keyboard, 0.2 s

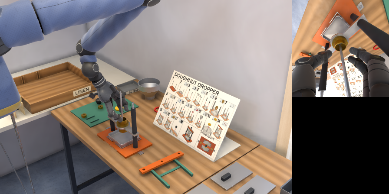R -148 877 1457, 45 89 4, 20 -14 97, 50, tips 0 -37 177, 15 36 178, -15 35 178. Base. Camera 1036, -2 48 88, 100 3 0

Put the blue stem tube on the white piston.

> a4 r9
